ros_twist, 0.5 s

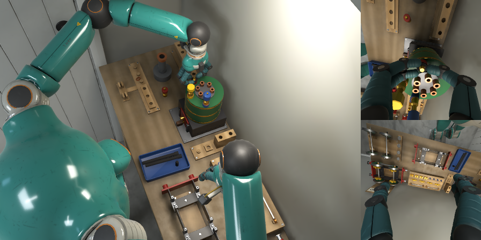R 294 -302 405, 1 -1 -100, 0 100 -1, 126, tips 0 -75 146, 12 74 147, -12 74 147. L 541 118 201, -1 1 -100, 99 -14 -1, 11, tips 0 19 129, 12 -7 131, -12 -11 131. Base. Camera 30 -445 1277, 31 38 -87, 80 -61 2

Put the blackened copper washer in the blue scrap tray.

right_twist: {linear: {x: 0.000, y: 0.000, z: 0.000}, angular: {x: 0.00, y: 0.00, z: 0.00}}
right_gripper: {position: 0.126}
right_thumb: {thumb_x: 0.000, thumb_y: 0.000, thumb_z: 0.000}
right_index: {index_x: 0.000, index_y: 0.000, index_z: 0.000}
right_middle: {middle_x: 0.000, middle_y: 0.000, middle_z: 0.000}
left_twist: {linear: {x: 0.000, y: -0.001, z: 0.018}, angular: {x: 0.00, y: 0.00, z: 0.00}}
left_gripper: {position: 0.000}
left_thumb: {thumb_x: 0.000, thumb_y: 0.000, thumb_z: 0.000}
left_index: {index_x: 0.000, index_y: 0.000, index_z: 0.000}
left_middle: {middle_x: 0.000, middle_y: 0.001, middle_z: -0.002}
cmd_vel: {linear: {x: 0.000, y: 0.000}, angular: {z: 0.000}}
